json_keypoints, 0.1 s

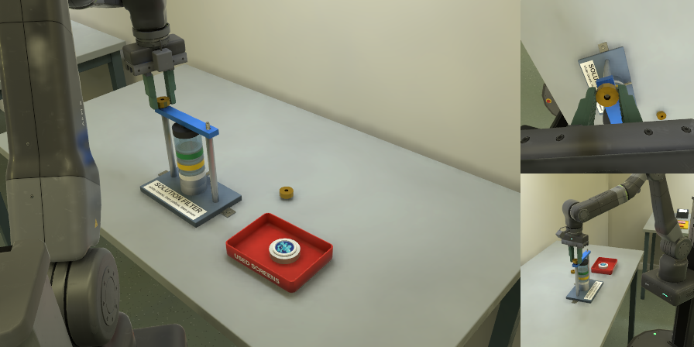R 577 -120 198, 0 0 -100, 43 -90 0, 28. Camera -444 -193 668, 83 -10 -55, -14 -99 -4
{"arm": {"points": [577.3, -119.9, 318.3, 566.9, -98.1, 198.3, 587.6, -141.6, 198.3]}}

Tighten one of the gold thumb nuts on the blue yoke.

{"arm": {"points": [577.6, -120.0, 317.6, 563.8, -91.4, 197.6, 590.9, -148.5, 197.5]}}
